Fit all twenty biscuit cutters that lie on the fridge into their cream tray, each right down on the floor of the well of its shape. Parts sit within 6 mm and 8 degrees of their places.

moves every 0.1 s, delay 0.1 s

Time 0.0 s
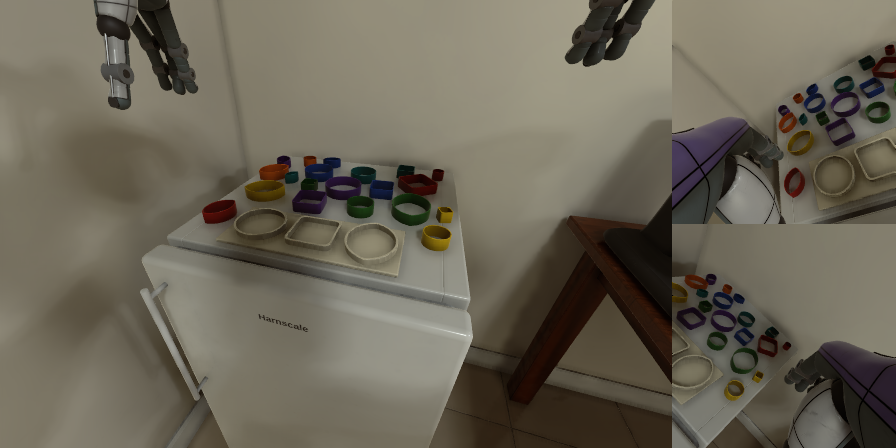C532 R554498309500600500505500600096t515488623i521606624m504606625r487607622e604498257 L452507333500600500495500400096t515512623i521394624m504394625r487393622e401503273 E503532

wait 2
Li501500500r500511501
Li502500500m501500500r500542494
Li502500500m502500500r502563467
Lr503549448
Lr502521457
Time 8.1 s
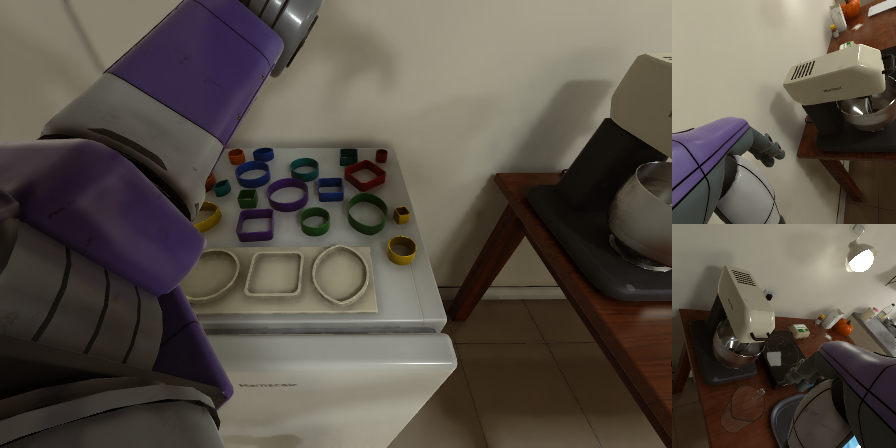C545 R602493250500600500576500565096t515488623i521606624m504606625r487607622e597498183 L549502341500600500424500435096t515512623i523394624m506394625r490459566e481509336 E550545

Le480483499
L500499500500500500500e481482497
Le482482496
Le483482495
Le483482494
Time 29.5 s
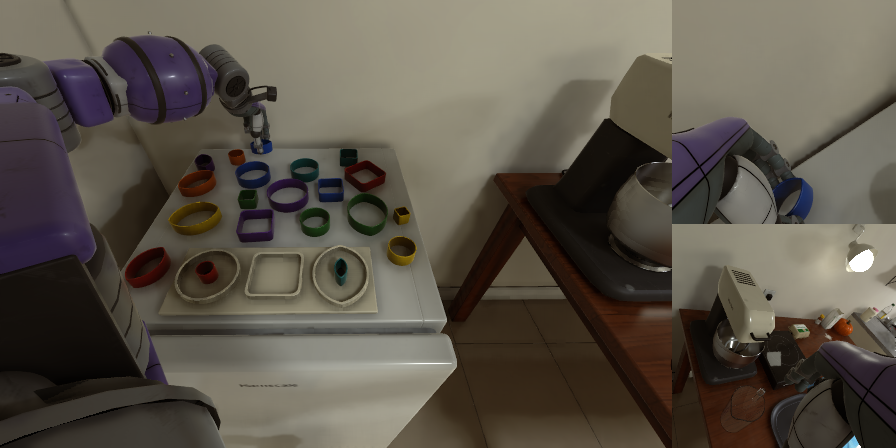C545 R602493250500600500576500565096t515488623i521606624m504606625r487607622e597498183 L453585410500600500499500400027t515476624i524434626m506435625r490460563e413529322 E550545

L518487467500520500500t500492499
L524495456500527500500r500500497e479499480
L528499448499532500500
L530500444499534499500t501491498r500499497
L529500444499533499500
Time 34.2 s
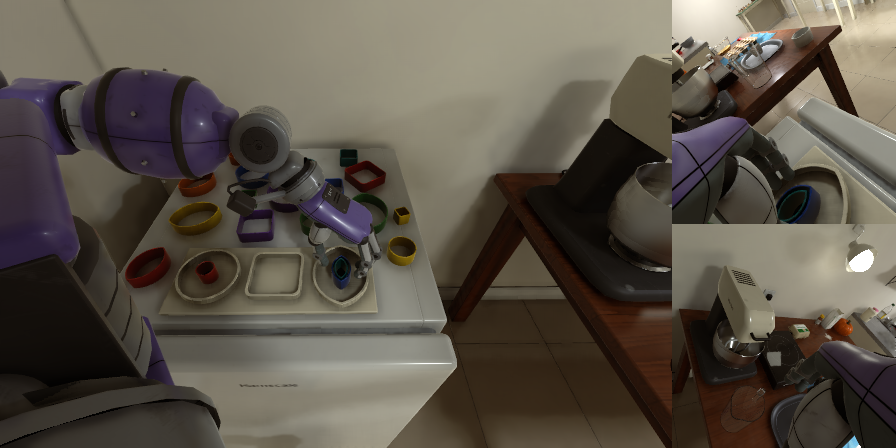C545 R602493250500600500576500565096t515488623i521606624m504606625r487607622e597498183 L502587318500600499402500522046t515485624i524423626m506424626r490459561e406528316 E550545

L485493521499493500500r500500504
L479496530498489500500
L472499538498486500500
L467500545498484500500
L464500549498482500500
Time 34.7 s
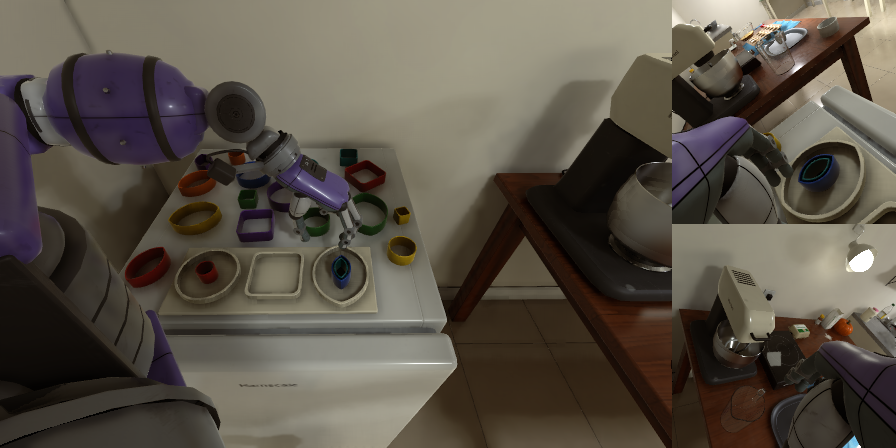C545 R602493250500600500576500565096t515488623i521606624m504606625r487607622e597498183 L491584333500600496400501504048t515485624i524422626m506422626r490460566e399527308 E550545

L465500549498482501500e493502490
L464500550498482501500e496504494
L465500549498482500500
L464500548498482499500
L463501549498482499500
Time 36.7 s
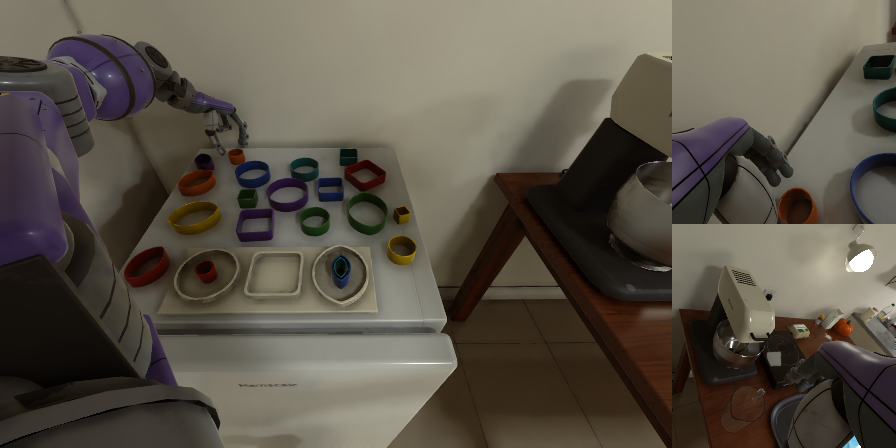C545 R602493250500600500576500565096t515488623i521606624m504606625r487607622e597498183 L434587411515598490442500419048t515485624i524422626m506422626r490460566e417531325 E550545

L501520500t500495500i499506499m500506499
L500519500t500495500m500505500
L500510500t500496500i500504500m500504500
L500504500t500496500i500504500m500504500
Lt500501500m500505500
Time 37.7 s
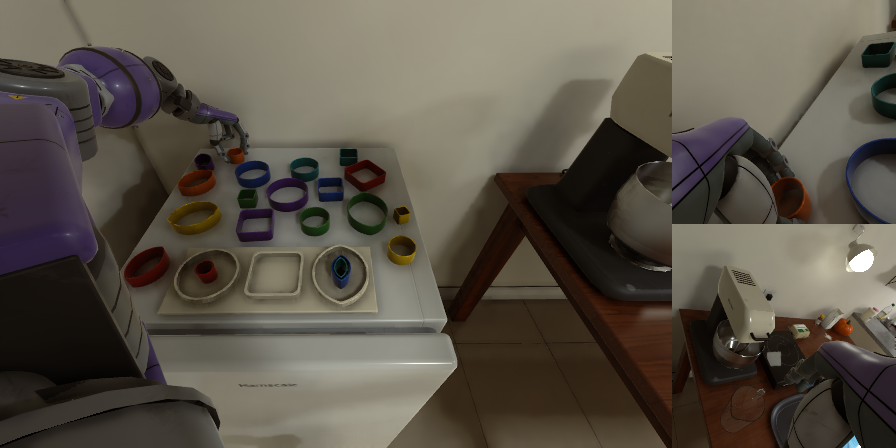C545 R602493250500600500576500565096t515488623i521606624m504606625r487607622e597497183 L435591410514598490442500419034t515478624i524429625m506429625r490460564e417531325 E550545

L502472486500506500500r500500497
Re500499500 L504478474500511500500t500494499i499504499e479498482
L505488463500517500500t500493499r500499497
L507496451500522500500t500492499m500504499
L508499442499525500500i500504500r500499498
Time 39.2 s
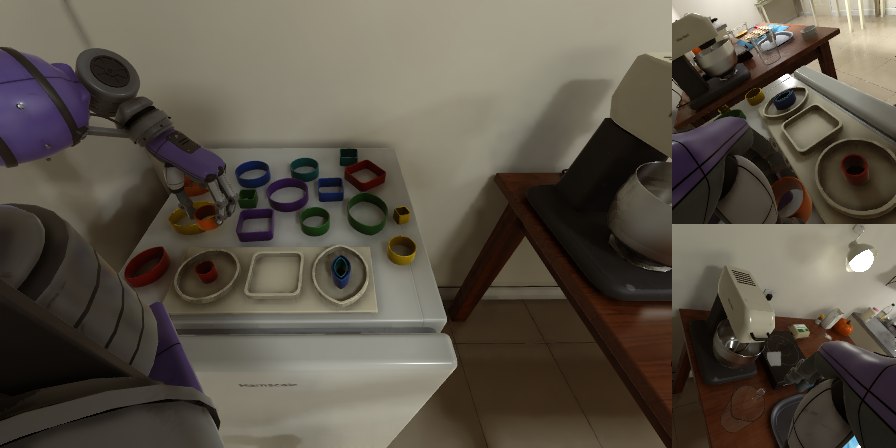C545 R602493250500600500576500565096t515488623i521606624m504606625r487607622e597498183 L445581333495599484402499522034t515478624i524429625m507429625r490457556e388529285 E550545

L505504463499516499500
L504505475499511500500
L502503487498506500500
L501501495
hold
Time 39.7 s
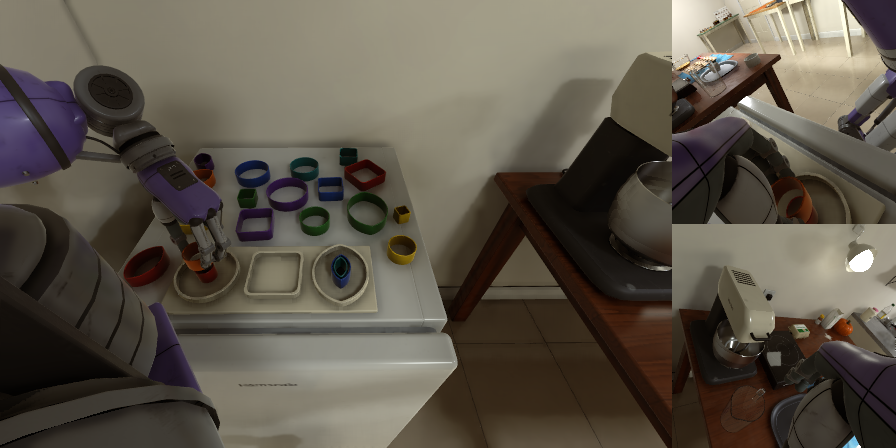C545 R602492250500600500576500565096t515488623i521606624m504606625r487607622e597497184 L446582318492599485410500543034t515478624i524429625m507429625r490457556e387529281 E550545

hold
L500504500
L501509500
L501512500
L500514500
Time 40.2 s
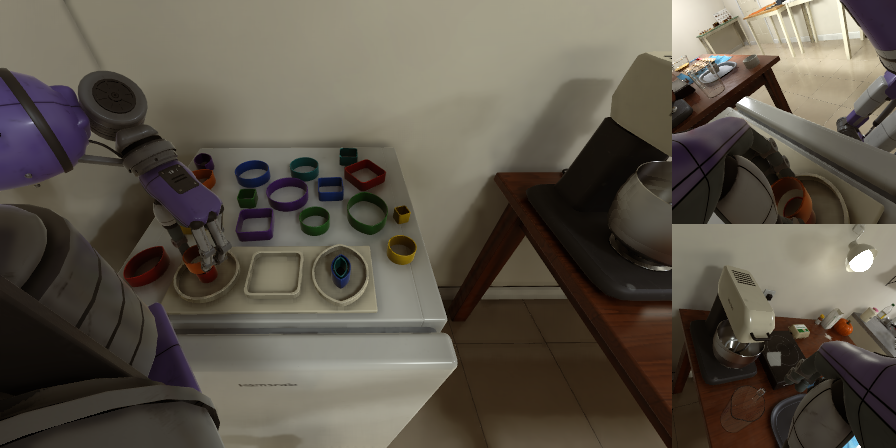C545 R602492250500600500576500565096t515488623i521606624m504606625r487607622e597497184 L447585318492598484410500543034t515478624i524429625m507429625r490457556e387530282 E550545

L499515500
L500515500
L500511500
L500507500
L500504500
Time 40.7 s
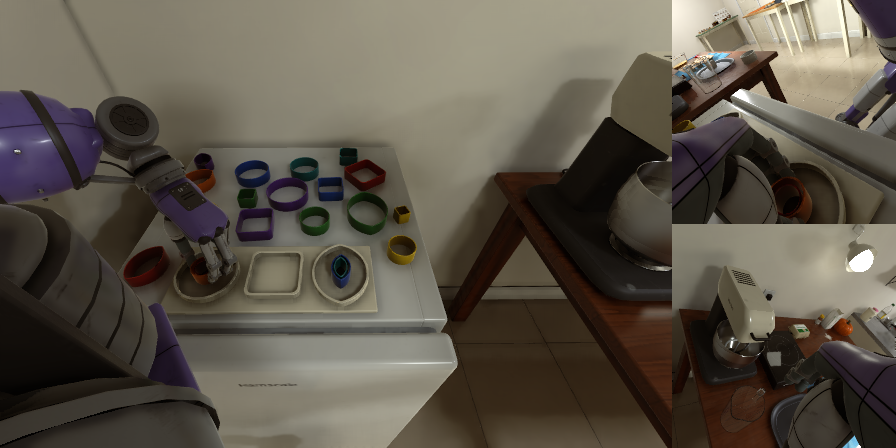C545 R602493250500600500576500565096t515488623i521606624m504606625r487607622e597497183 L447591318492598484410500543034t515478624i524429625m507429625r490457556e388530282 E550545

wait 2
L500500500t500496500i499502500m500502500
L500499500t499500500i500501500m500501500
Lt500501500i500499500m500499500
Lt500501500i500498500m500498500
L500497500t500502500i500497500m500497500
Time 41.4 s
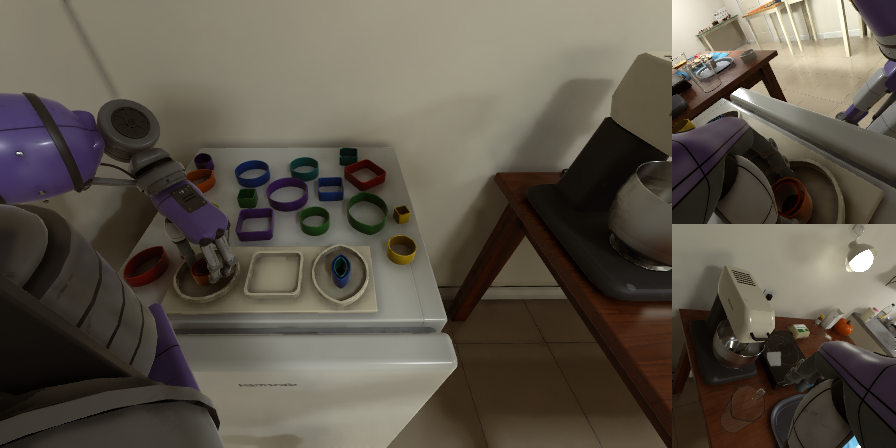C545 R602493250500600500576500565096t515488623i521606624m504606625r487607622e597497183 L447592318492598484410500543037t515480625i524428626m507428625r490457556e388530282 E550545

L500494500t500503500i500497500m500497500
L500487500t500506500i500494500m500494500r500501504e499502497
L500482501t500504500r500501505
L498484506501498500500r500501505
L495488512501495500500r500501505
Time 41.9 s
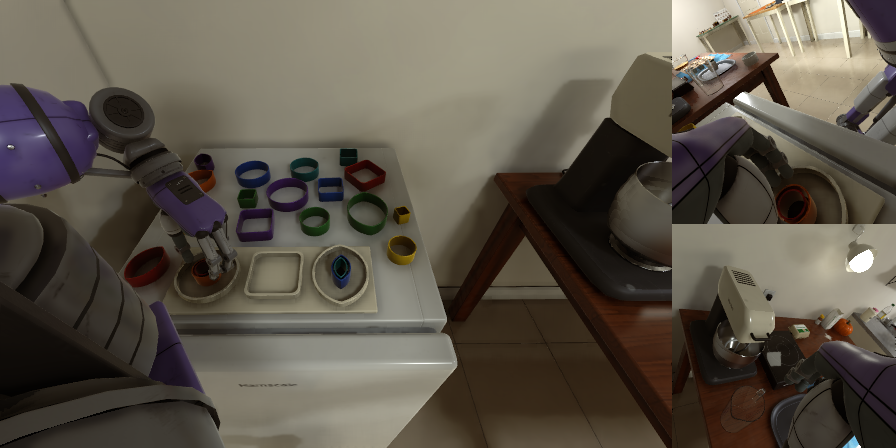C545 R602493250500600500576500565096t515488623i521606624m504606625r487607622e597498183 L447586319493598484409500542049t515485625i524422626m507422625r490458560e387531282 E550545

L491492523501491499500r500501504
L488496534502488499500r500501503
L483499546503484499500
L481500553503481500500r500500501e505505516
L480500555503480500500
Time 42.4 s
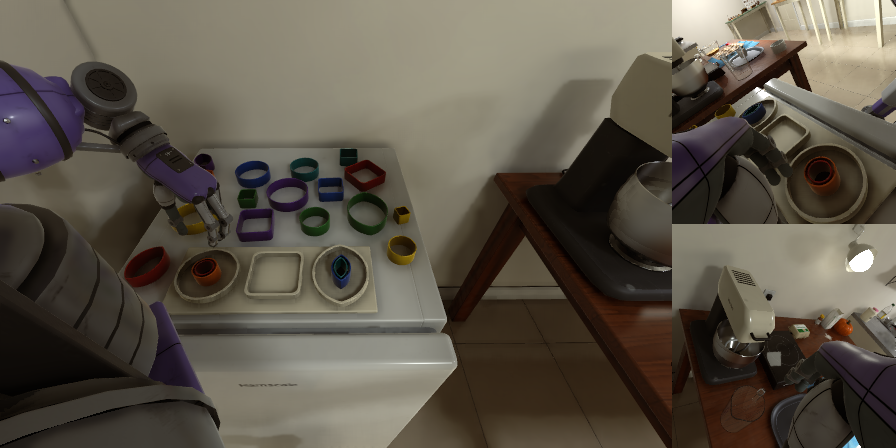C545 R602493250500600500576500565096t515488623i521606624m504606625r487607622e597498183 L440583336497599486402500522049t515486625i524421626m507421625r490460565e389531287 E550545

L480500555504479500500
L479500557505478500500
L479500557504479501500
L480500556504480501500
L480500556504479501500
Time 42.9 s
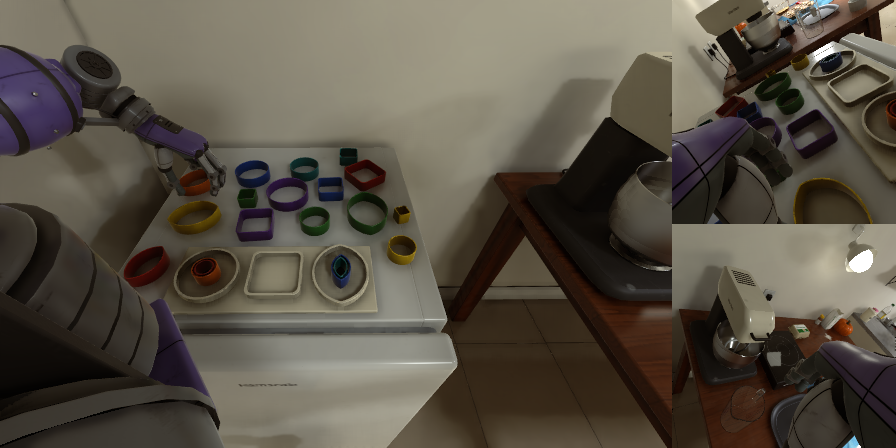C545 R602493250500600500576500565096t515488623i521606624m504606625r487607622e597497183 L430583366502600491401500484049t515486625i524421626m507421625r490459566e394531299 E550545

L480500557504479502500
L480501557504479502500
L482504552504481502500
L485506545504483502500
L489509533503488502500
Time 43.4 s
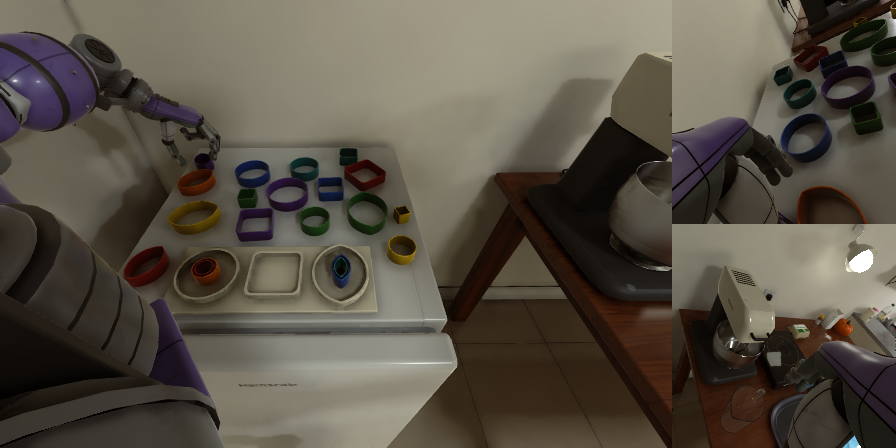C545 R602493250500600500576500565096t515488623i521606624m504606625r487607622e597497183 L420584394502600497413501450049t515486625i524421626m507421625r490459566e405531315 E550545

L492511523502491502500
L496508512
hold
L499500501
hold
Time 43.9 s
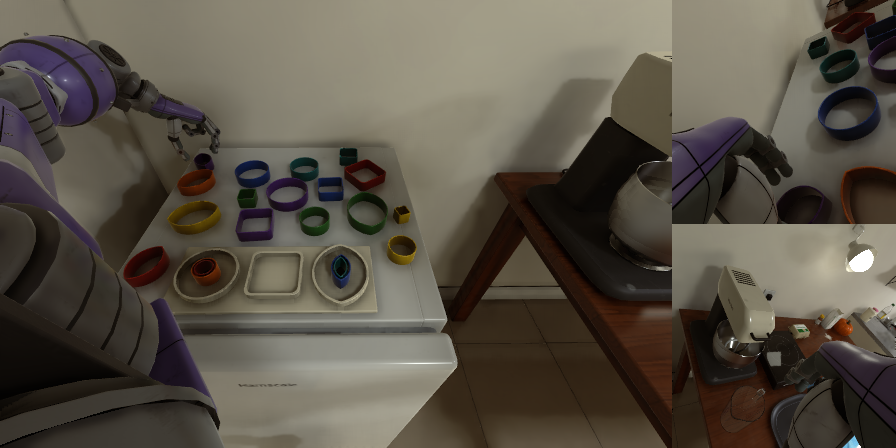C545 R602493250500600500576500565096t515488623i521606624m504606625r487607622e597497183 L417587402500600500419500441049t515486625i524421626m507421625r490459566e410531320 E550545

hold
L500511500500499500500t500497500i500503500m500503500
L500521500t500495500i500505500m500505500
L500519500500499500500t500495500i500505500m500505500
L499510500t500495500i500506500m500505500
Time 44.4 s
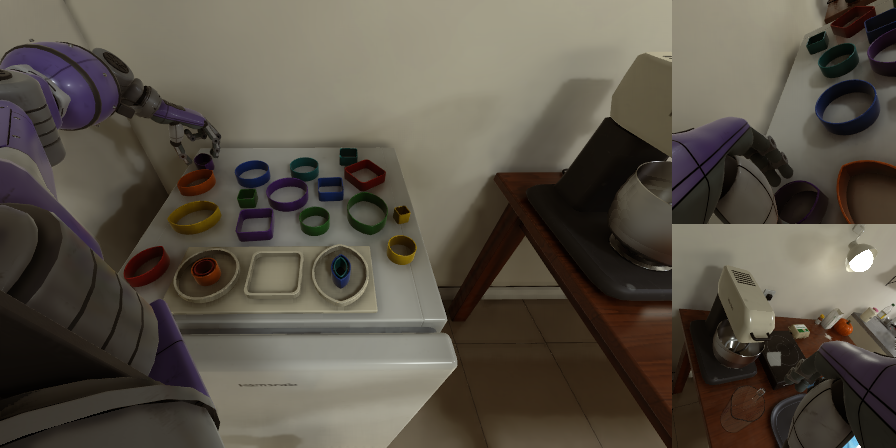C545 R602493250500600500576500565096t515488623i521606624m504606625r487607622e597497183 L417592402500600500419500441042t515482625i524425626m507425625r490459566e411532321 E550545

Lt500495500i500506500m500505500
Lt500500499i500506500m499500500
Lt500496499i500502499m500501499
L500499500t501490498i499502499m500503499r500500498
L501490500t501488498i499502499m500504499r500500497
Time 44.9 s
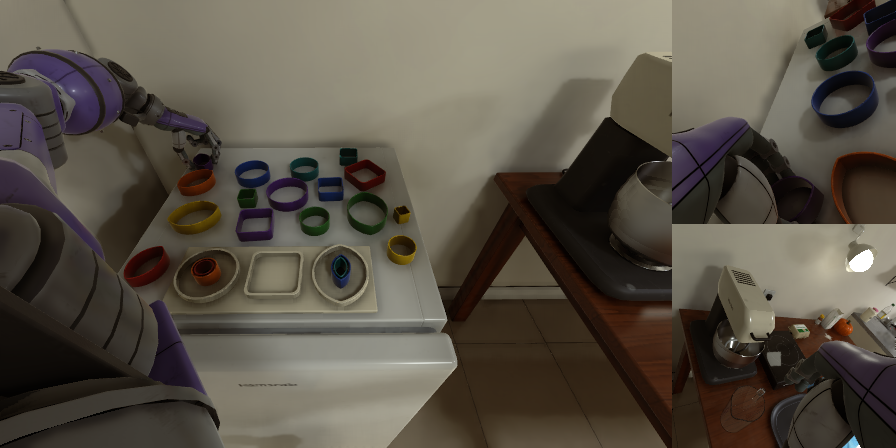C545 R602493250500600500576500565096t515488623i521606624m504606625r487607622e597497183 L417594402500600500420500440038t515481624i524429625m506427625r490459566e411532321 E550545

L501480499t501490498i499504499r500500497
L503474495m500505499r500500497
L507473489t500492499r500500497
L513479480r500500497e475499474
L520488472e473501467
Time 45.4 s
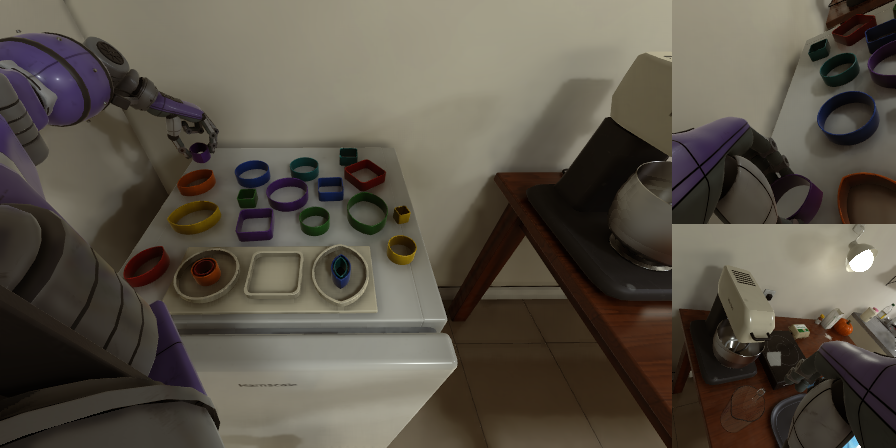C545 R602493250500600500576500565096t515488623i521606624m504606625r487607622e597497183 L419583399500600500420500440036t515480624i524429625m507428625r490459561e404530313 E550545

L526495462500500500500r500499497
L530498455
L532500453
L533500452r500499498
L534501451e486494467
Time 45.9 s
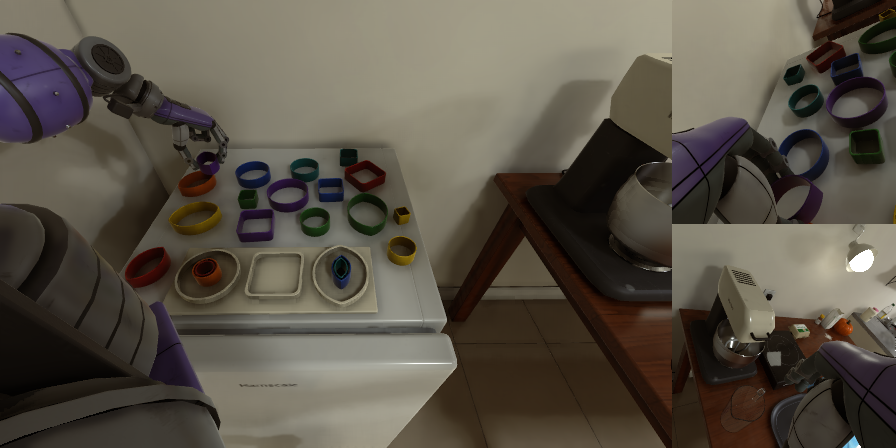C545 R602493250500600500576500565096t515488623i521606624m504606625r487607622e597498183 L433581378499600501420500440037t515480624i524429625m507428625r490458557e391528293 E550545

L532501453e489495470
L530501457
L526501463
L519500473
L513500481
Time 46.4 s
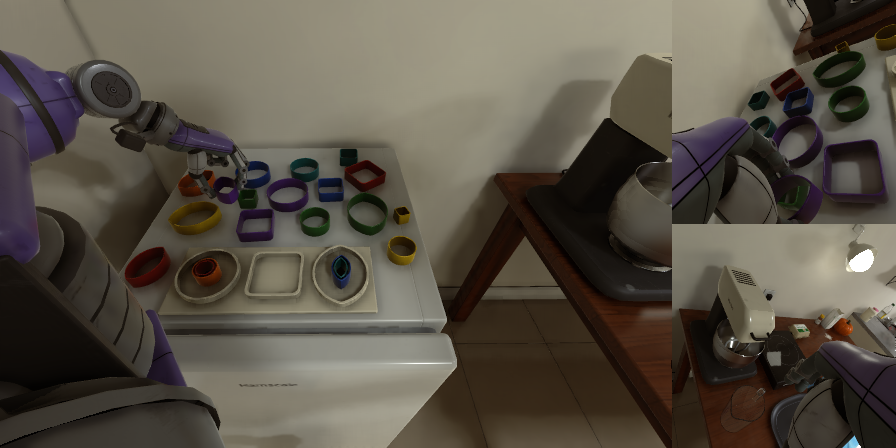C545 R602493250500600500576500565096t515488623i521606624m504606625r487607622e597498183 L448581356499600501420500440036t515480624i524429625m507428625r490458556e387524281 E550545

L507500490
hold
hold
hold
B501499504
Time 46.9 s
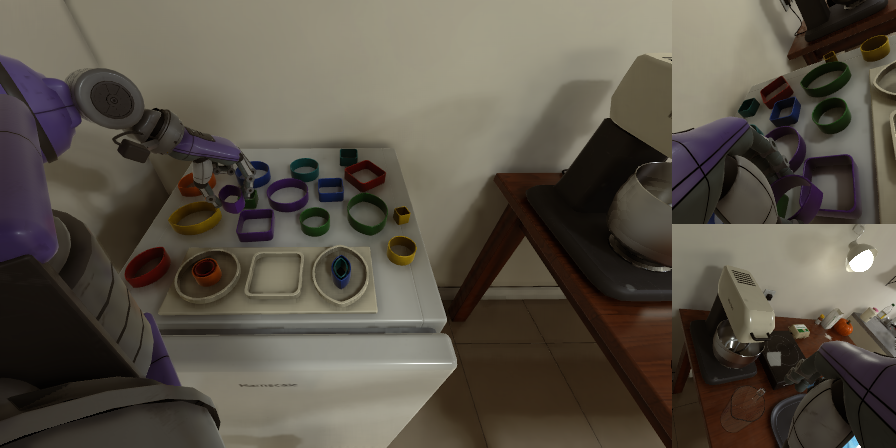C545 R602493250500600500576500565096t515488623i521606624m504606625r487607622e597498183 L451581352500600500420500440036t515480624i524429625m507428625r490458556e387524280 E550545

B502496514
B505492528
B508489542
B511486554
B513484565
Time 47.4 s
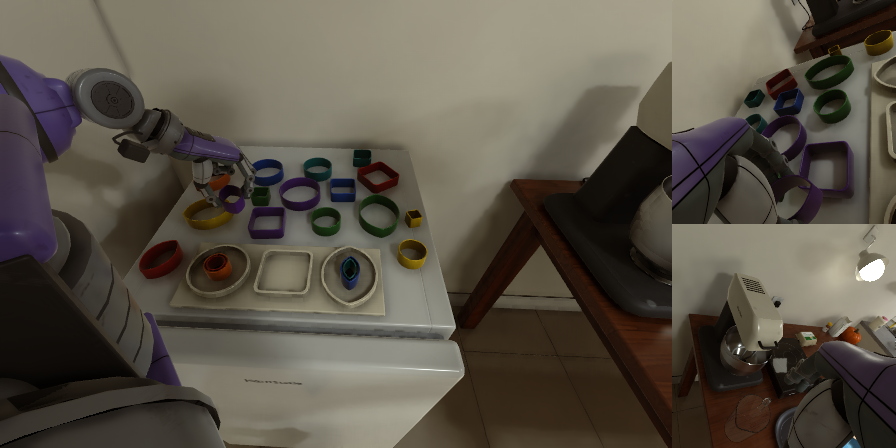C545 R602493250500600500576500565096t515488623i521606624m504606625r487607622e599498186 L451581352500600500420500440036t515480624i524429625m507428625r490458556e387524278 E550545

B514482571
B515481574
B515481573
B514482571
B512484564
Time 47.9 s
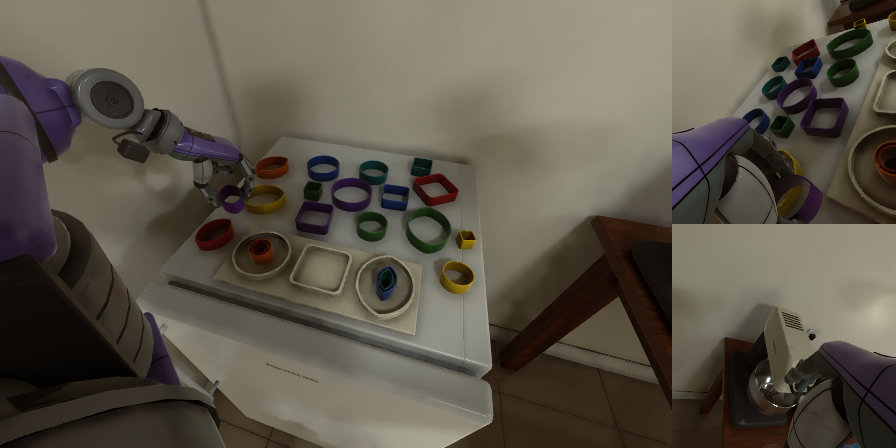C545 R602493250500600500576500565096t515488623i521606624m504606625r487607622e599498186 L451581352500600500420500440036t515480624i524429625m507428625r490458556e387524277 E550545

B510487554
B508489544
B506493529
B503497513
hold
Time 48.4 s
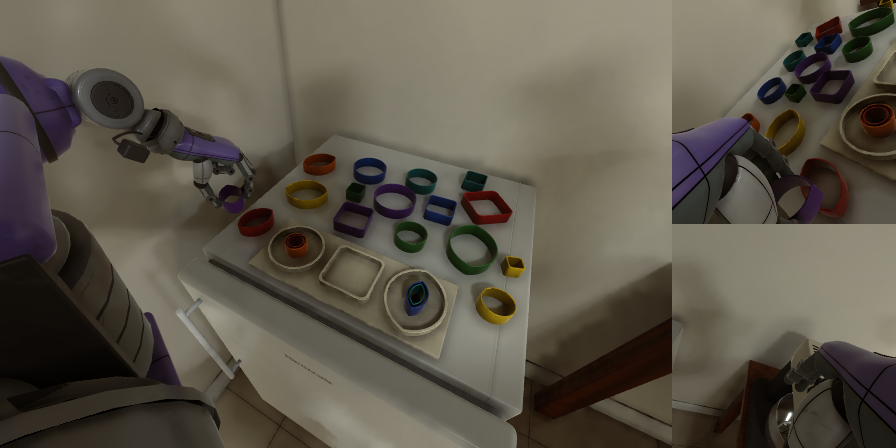C545 R602493250500600500576500565096t515488623i521606624m504606625r487607622e597498184 L451581352500600500420500440036t515480624i524429625m507428625r490458556e387524280 E550545

L499501500
hold
hold
hold
hold
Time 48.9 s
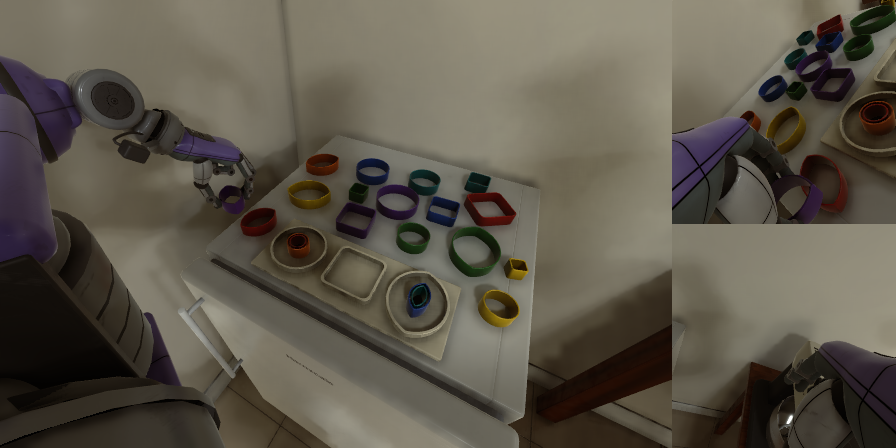C545 R602493250500600500576500565096t515488623i521606624m504606625r487607622e597498183 L451581352500600500420500440036t515480624i524429625m507428625r490458556e387524280 E550545

hold
E495500
E474500
E445500
E420500
E413500
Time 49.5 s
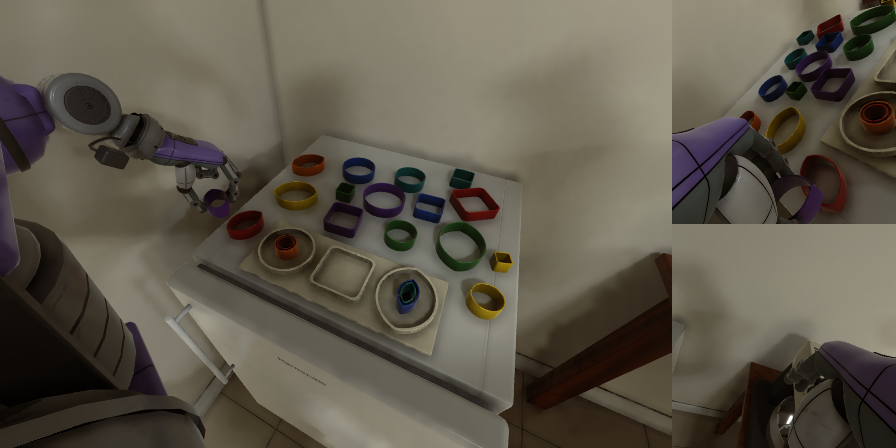C545 R598493263500600500567500574096t515488623i521606624m504606625r487607622e602498196 L436581345500600500428500430036t515480624i524429625m507428625r490458556e382524265 E542545

E431500
hold
Lt501491499i500504500m499505498r500499500
hold
hold
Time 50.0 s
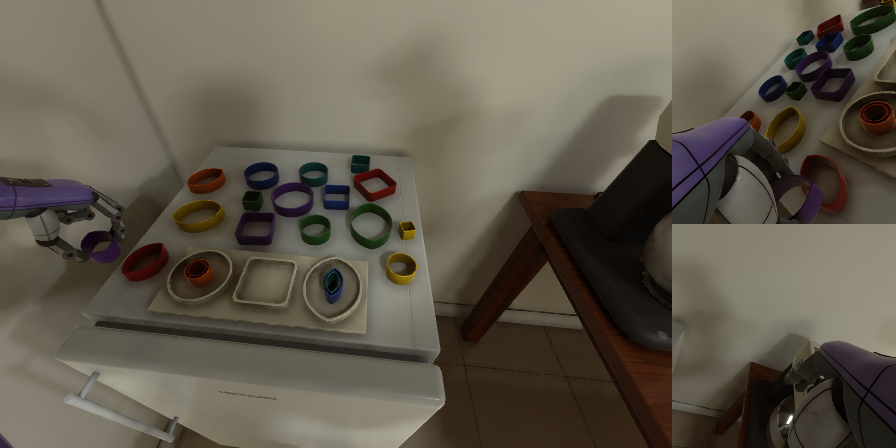C545 R585493290500600500544500590096t515488623i521606624m504606625r487607622e608498226 L406581322500600500451500413036t515480624i524429626m506428625r490457556e377524231 E526545

hold
hold
hold
L506500499500502500500
L514499498500504500500
L526499497500508500500
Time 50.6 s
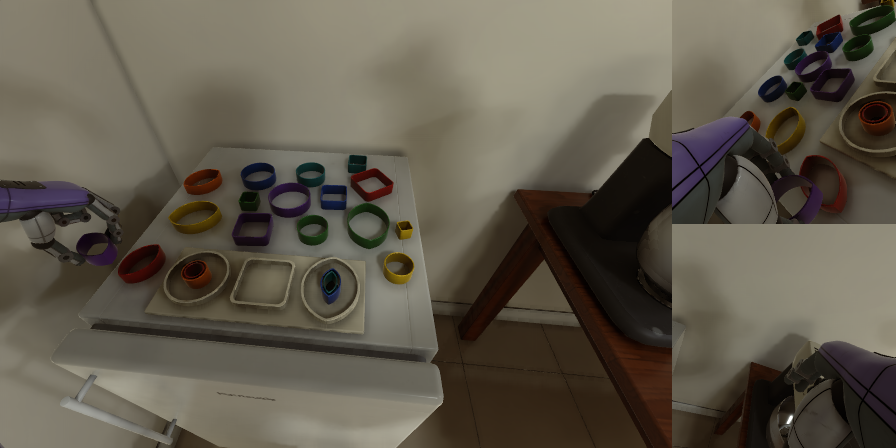C545 R585493290500600500544500590096t515488623i521606624m504606625r487607622e608498227 L407581321500600500449500414036t516480625i524429626m506428625r490457556e377523231 E526545

L538500496500512500500
L550500495500515500500e497503519
L558500494500518500500
L561500494500519499500
L563500494500520499500
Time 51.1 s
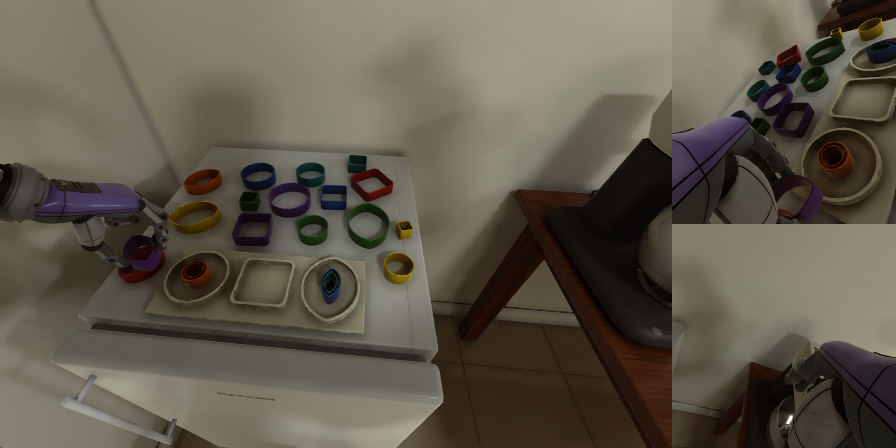C545 R585493290500600500544500590096t515488623i521606624m504606625r487607622e608498227 L431581319499600500429500430036t516480625i524429626m506428625r490457556e375524243 E526545

L562500493500519500500e503506549
L562500493500519500500e506509554
L560499494500519499500e510509556
L562500493500520499500e519509563
L562500493500519499500
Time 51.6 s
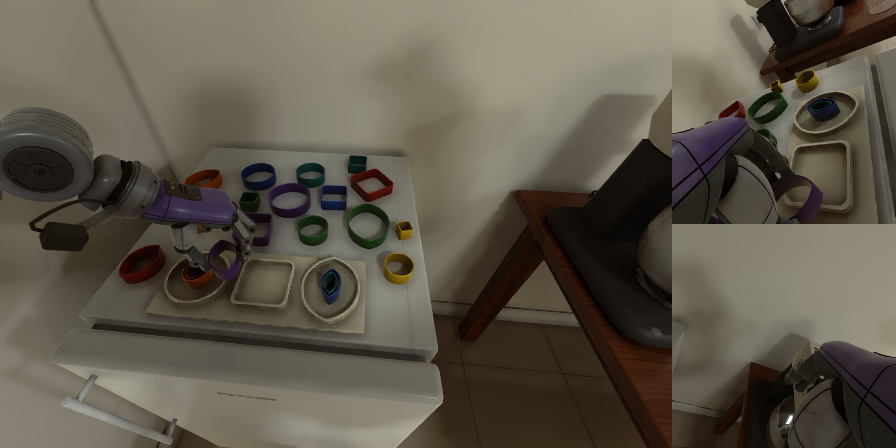C545 R585493290500600500544500590096t515488623i521606624m504606625r487607622e608498227 L464582315500600500409500459036t516480625i524429626m506428625r490457556e380528272 E526545

L561500493500519500500t499491498
L556501494500517500500
L549503495500515499500
L535504496500511499500
L524504497500508499500
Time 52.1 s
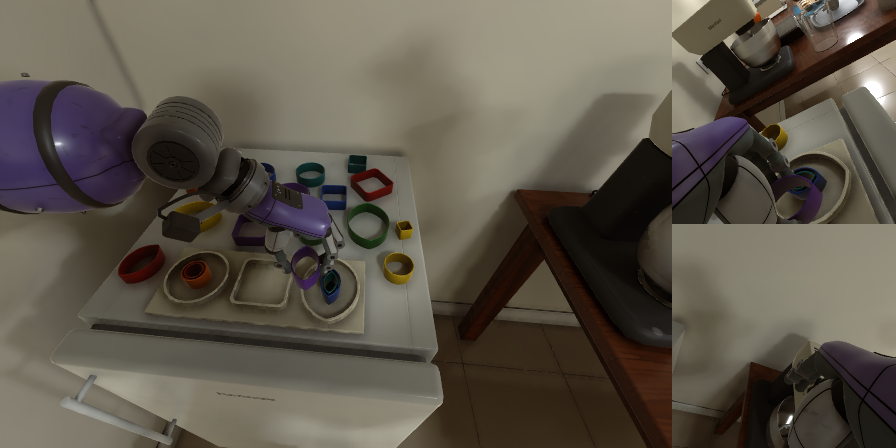C545 R585493290500600500544500590096t515488623i521606624m504606625r487607622e608498227 L493582312500600500401500489036t515480624i524429626m506428625r490457556e397533299 E526545

L512503498
hold
hold
hold
L500503501499501500500
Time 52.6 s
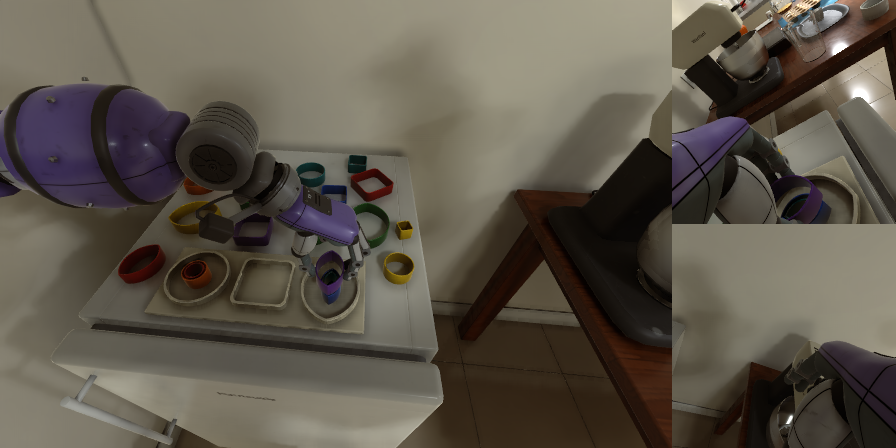C545 R585493290500600500544500590096t515488623i521606624m504606625r487607622e608498227 L498583312500600500400500493036t514480624i524429626m506428625r490457556e400534302 E526545

L500508501498502500500
L500512500
L500514499
L500515500
L500514500
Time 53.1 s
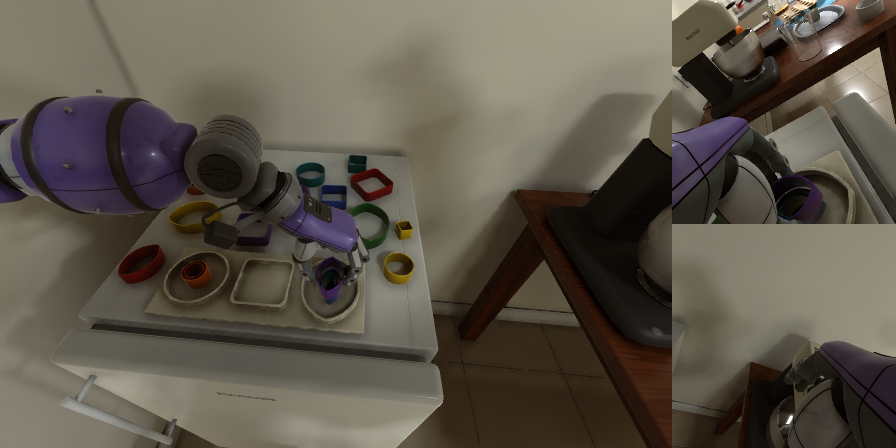C545 R585493290500600500544500590096t515488623i521606624m504606625r487607622e608498227 L498588312500600498400500495036t514480624i524429626m506428625r490457556e400536302 E526545

L500511500
L500507500
L500504500t501491499i499504499
Le501496501
hold
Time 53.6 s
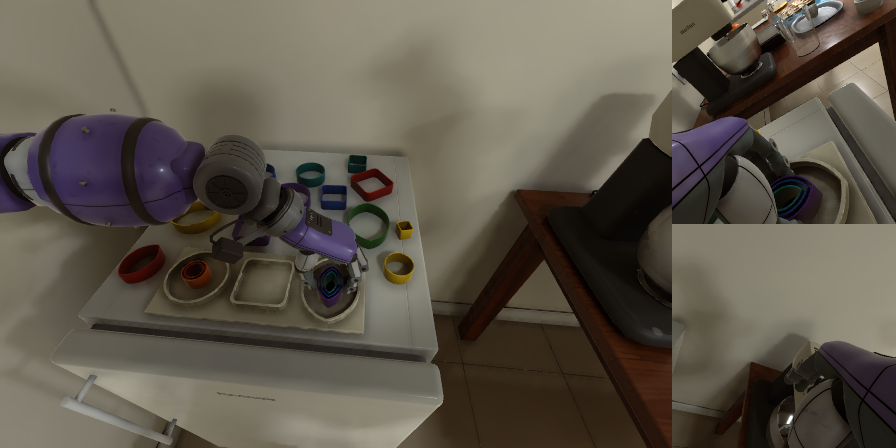C545 R585493290500600500544500590096t515488623i521606624m504606625r487607622e608498227 L498593311500600498400500495036t515480624i524429626m506428625r490457556e400536302 E526545

hold
hold
L499500500t501493499i500503499m500503499
L500499500t500498500i500501500m500501500
L500499500t500501500i500499500m500499500
Lt500501500i500499500m500499500
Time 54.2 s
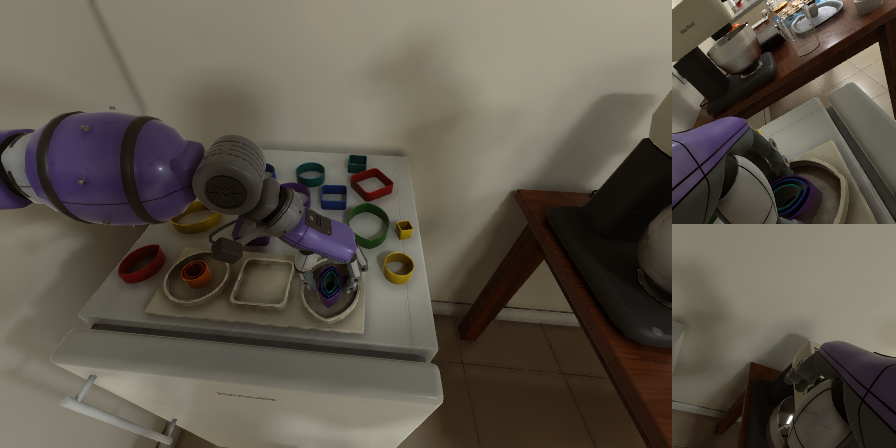C545 R585493290500600500544500590096t515488623i521606624m504606625r487607622e608498227 L498592311500600498400500495038t515481625i524428625m506427625r490457556e400535302 E526545

L500497500t500502500i500498500m500498500
L500493500t500502500i500497500m500498500
L500487500t500505500i500493500m500495500r500501502
L501483500t500507500i500491500m500492500r500501505
L507483503500499500500r500501505
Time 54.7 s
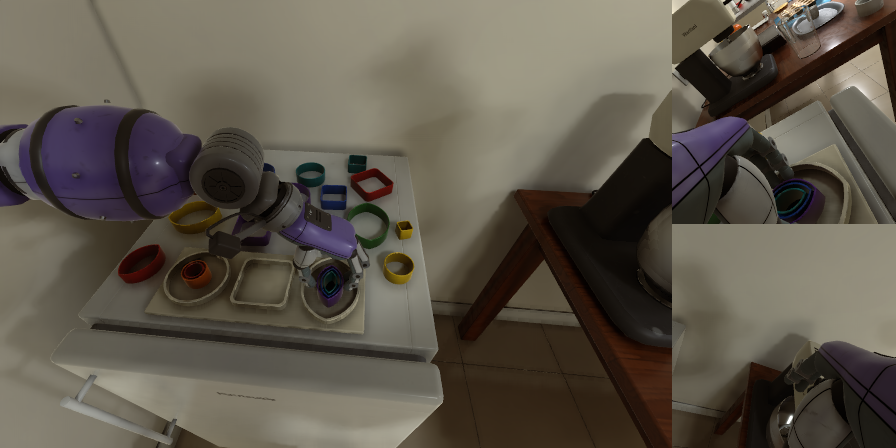C545 R585493290500600500544500590096t515488623i521606624m504606625r487607622e608498227 L497589312500600498400500495047t515485625i524422626m506423625r490457557e400534302 E526545

L515487505r500501505
L528493510500497500500m501499500r500501505
L539497515501496500500r500501504
L547501517501495500500r500501503
L547505516501495500500
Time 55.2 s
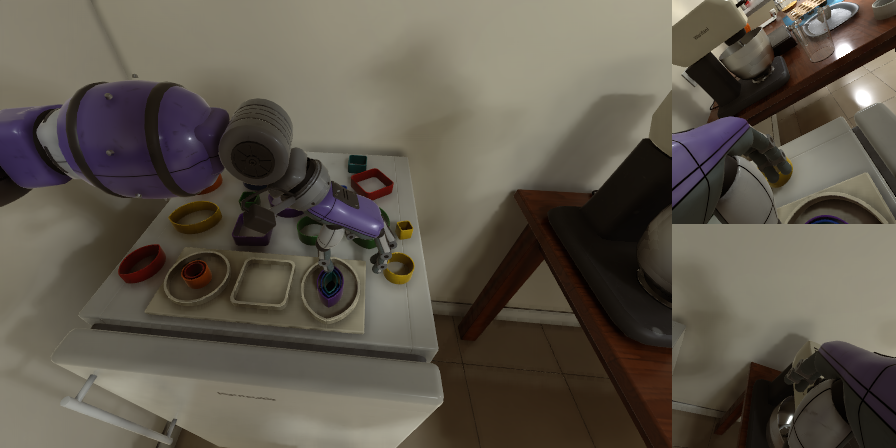C545 R585493290500600500544500590096t515488623i521606624m504606625r487607622e608498227 L511584317500600498400500490057t515489625i524418625m507418625r490459565e415535313 E526545

L539509513501496500500
L527511509502497500500
L513508505e513501505
hold
hold
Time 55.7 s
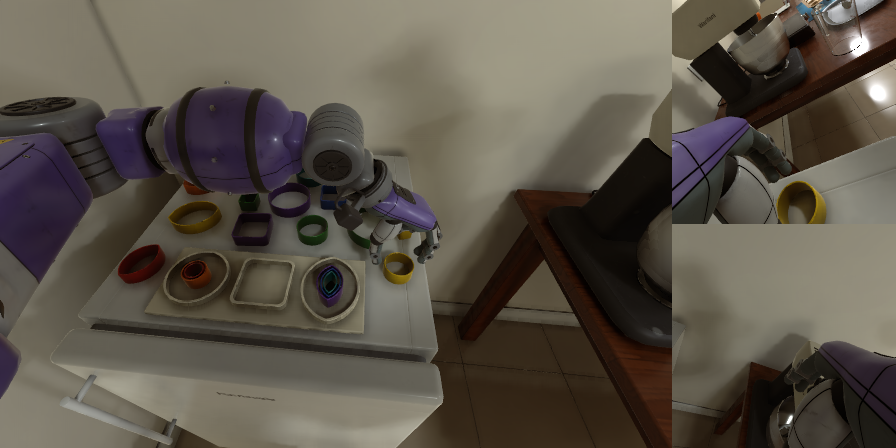C545 R585493290500600500544500590096t515488623i521606624m504606625r487607622e608498227 L526587322500600500401500485057t515489625i524417625m507418625r490460566e427537318 E526545

hold
L500512500t500497500i500503500m500502500
L501521500t500495500i500505500m500505500
L501519499i500505500
L500510500t500496500i500505500m500505500
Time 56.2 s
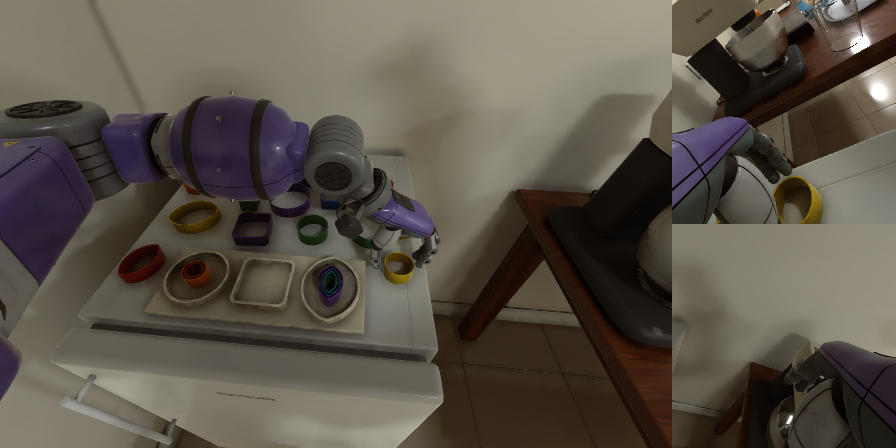C545 R585493290500600500544500590096t515488623i521606624m504606625r487607622e608498227 L526593322500600500401500485050t515486625i524421625m507421625r490460566e428540318 E526545

Lt500496500i500505500m500505500
Lt500501500i500501500
Lt501498500i500501500m499500500
L500499500t501492499i500503499m500501499r500500498
L500490499t501490498i499504499m500502499r500500497
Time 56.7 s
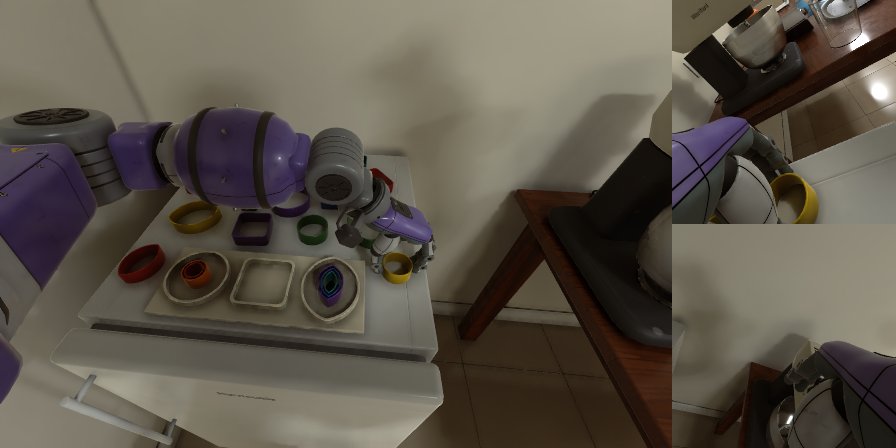C545 R585493290500600500544500590096t515488623i521606624m504606625r487607622e608498227 L526594322500600500401500485046t515485625i524424626m506424625r490460566e427541318 E526545

L499480499t500491499r500500497
L494473500i499506499m500504499r500500497
L486472499499500500500r500500497
L472479499r500500497
L460488498e463489483
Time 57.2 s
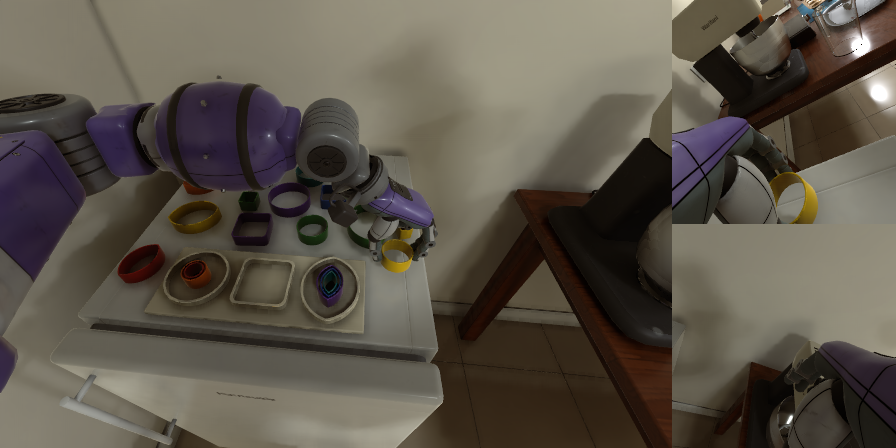C545 R585493290500600500544500590096t515488623i521606624m504606625r487607622e608498227 L522583321500600500401500485044t515484624i523425625m506425625r490460561e421535316 E526545

L447495497t501491499i500505500r500499497e452490473
L439499496
L436500496
L435501496r500499498
L435500497
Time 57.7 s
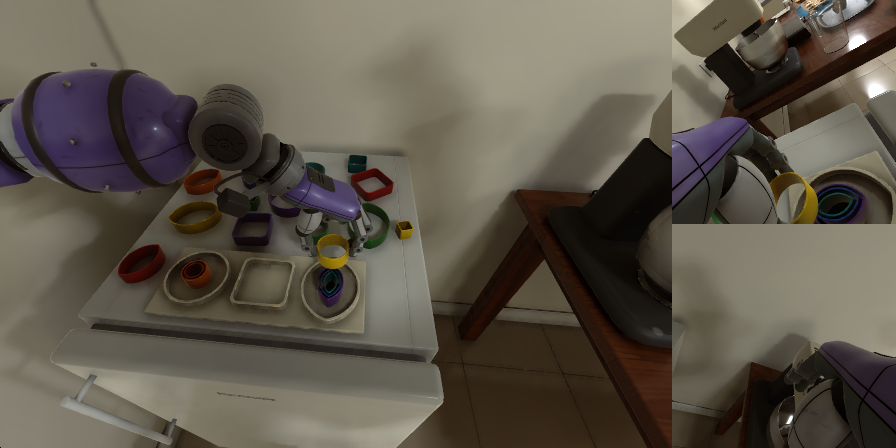C545 R585493290500600500544500590096t515488623i521606624m504606625r487607622e608498227 L492581320500600500401500485044t515484624i524425626m506425625r490459557e394531295 E526545

L434500497
L434500497
L434501497e475490443
L441502497e482495450
L449503497
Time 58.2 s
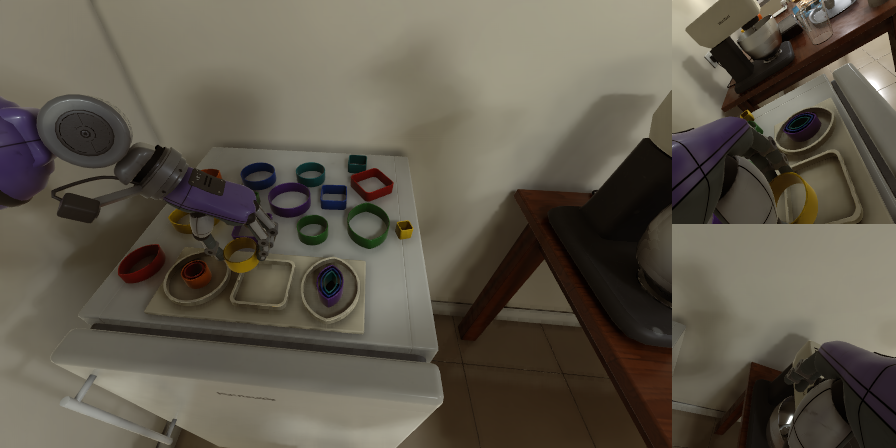C545 R585493290500600500544500590096t515488623i521606624m504606625r487607622e608498227 L458581318501600500401501485044t515484624i524425626m506425625r490458556e378526266 E526545

L461504498
L473505499
L487504500
hold
hold
